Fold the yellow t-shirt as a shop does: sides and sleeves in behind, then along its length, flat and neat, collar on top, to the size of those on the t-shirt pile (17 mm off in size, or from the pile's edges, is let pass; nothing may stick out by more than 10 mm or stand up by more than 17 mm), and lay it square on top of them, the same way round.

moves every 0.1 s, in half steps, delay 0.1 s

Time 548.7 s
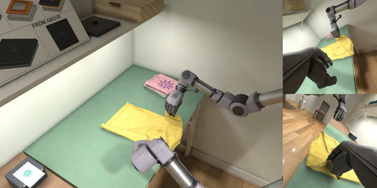C537 R548720490495600493437491423000t515546621i521559625m505556625r489552622l471553609e624680464 L506701401500598517498517402034t515478624i523429625m505428625r487428622l467428610e568692337

R486498477
R487498475498496501500
R486500477498496501500
R484500476497496503500
R484498476497496503500
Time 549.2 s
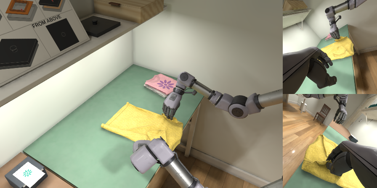C537 R543719483493599490440488421000t515546621i521559625m505556625r489552622l471553609e621680460 L506701401500598517498517402034t515478624i523429625m505428625r487428622l467428610e568692337

R487498475498496501500
R487500475498496501500
R485500475498496501500
R484500476498496501500
R484500476498496501500
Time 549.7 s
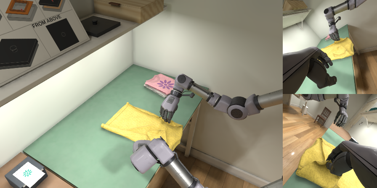C537 R540719477492599488443485419000t515546621i521559625m505556625r489552622l471553609e619679457 L506701401500598517498517402034t515478624i523429625m505428625r487428622l467428610e568692337

R487500475498496501500
R487500475498496501500
R486500477
R484500476499496502500
R484502476497496503500
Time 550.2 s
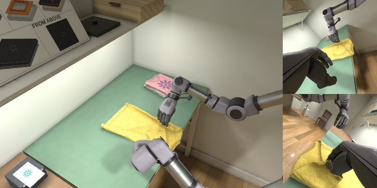C537 R536719471491599486446483418000t515546621i521559625m505556625r489552622l471553609e616677454 L506701401500598517498517402034t515478624i523429625m505428625r487428622l467428610e568692337

R484502476
R486502477498496501500
R485504475
R486504477498496501500
R486502477
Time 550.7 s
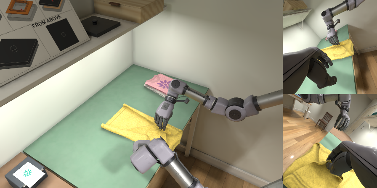C537 R531720464490598483449481416000t515546621i521559625m505556625r489552622l471553609e613676451 L506701401500598517498517402034t515478624i523429625m505428625r487428622l467428610e568692337

R486502477498496501500
R485504475497496503500
R486506477
R487506480498498501500
R489506480498496501500
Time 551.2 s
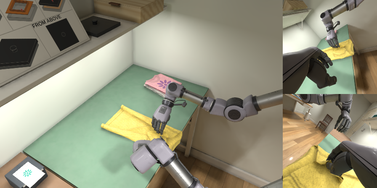C537 R528721458489598481452478415000t515546621i521559625m505556625r489552622l471553609e611674449 L506701401500598517498517402034t515478624i523429625m505428625r487428622l467428610e568692337

R490506485
R491504487498498501500
R494502492
R497502497
hold
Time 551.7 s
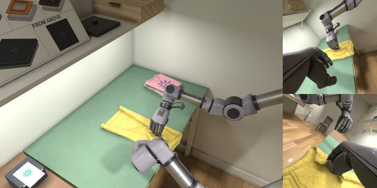C537 R525722454489597479454476415000t515546621i521559625m505556625r489552622l471553609e608671448 L506701401500598517498517402034t515478624i523429625m505428625r487428622l467428610e568692337

hold
hold
R499500498
R497502495
R496504493
R495504490502500499500
